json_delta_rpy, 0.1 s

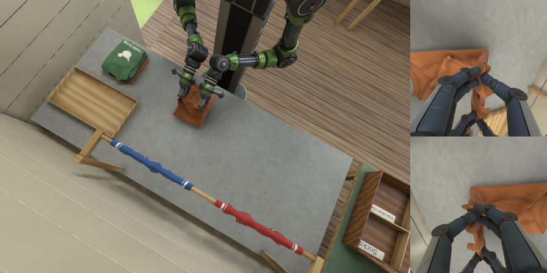R 408 -58 144, 37 1 -93, -93 -3 -37, 0, tips 0 -10 144, 12 2 146, -12 3 145. L 404 57 144, 37 2 -93, 93 3 37, 0, tips 0 12 144, 12 -5 147, -12 -4 146. Base. Camera 783 235 1157, -23 -8 -97, -50 86 5

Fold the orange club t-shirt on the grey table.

{"right": {"position": {"x": -13.6, "y": -1.6, "z": -6.1}, "rotation": {"roll": 0.0, "pitch": -1.5, "yaw": -0.1}}, "left": {"position": {"x": -14.0, "y": -0.6, "z": -5.8}, "rotation": {"roll": 0.1, "pitch": -1.5, "yaw": 0.1}}}
